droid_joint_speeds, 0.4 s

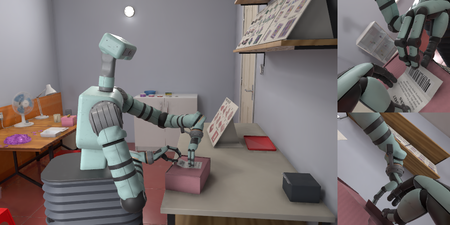R joints 23 16 -79 117 -44 -112 113, 358 -4 108, 87 -6 -50, 50 -4 87, 16, tips 13 25 104, 18 54 105, 3 53 105. L joints 63 27 -51 93 113 -91 -19, 422 -30 93, 0 0 -100, 37 93 0, 48, tips 12 -8 105, 18 -69 105, 3 -69 106. Torso joints 226. Base. Camera 150 -1183 573, 14 97 -20, 99 -15 -2

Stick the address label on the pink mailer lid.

[-0.01, -0.02, 0.01, -0.02, 0.00, -0.01, 0.00, 0.80, 0.000, 0.000, 0.000, 0.000, 0.000, 0.000, 0.000, 0.000, 0.000, -0.02, -0.01, -0.01, -0.02, -0.02, 0.01, -0.03, 0.40, 0.000, 0.000, 0.000, 0.000, 0.000, 0.000, 0.000, 0.000, 0.000, 0.000, 0.000, 0.000, 0.000]
